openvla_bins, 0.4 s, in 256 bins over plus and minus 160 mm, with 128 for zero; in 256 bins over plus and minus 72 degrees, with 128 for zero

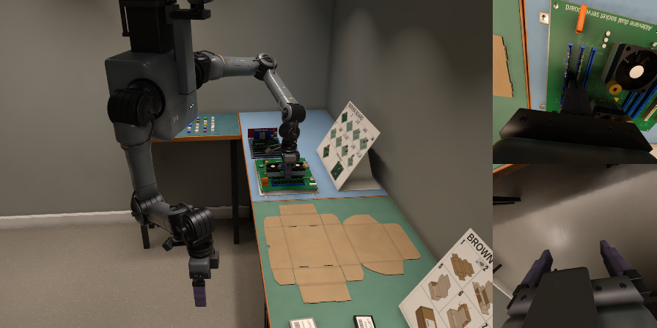R -116 336 1119, 2 90 44, -4 44 -90, 94. L 178 55 1781, 1 89 45, -7 -45 89, 2. Base. Camera 897, -1 -90 -45

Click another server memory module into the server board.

128 128 128 128 128 128 255 126 135 129 128 128 128 0 128 128 128
